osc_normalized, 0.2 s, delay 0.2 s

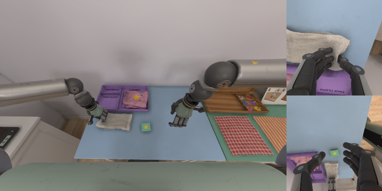R 358 -168 965, 0 18 -98, -100 2 0, 47, tips 0 -33 145, 23 32 147, 0 32 146, -23 32 147. L 420 289 830, 0 -6 -100, 2 100 -6, 5, tips 0 15 148, 23 -13 146, 0 -8 144, -23 -13 146. Base. Head 0 52. Camera 130 0 1452, 62 0 -79, 0 -100 0

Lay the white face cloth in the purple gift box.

[0.000, 0.000, 0.000, 0.000, 0.000, 0.000, 0.25, 0.000, 0.000, 0.000, 0.000, 0.000, 0.000, 0.000, 0.000, 0.000, 0.000, 0.000, 0.000, 0.000, -0.026, 0.064, 0.041, -0.001, -0.001, 1.00, 0.000, 0.000, 0.000, 0.000, 0.000, 0.000, 0.000, 0.000, 0.000, 0.000, 0.000, 0.000, 0.000, 0.000, 0.000, 0.000, 0.000]
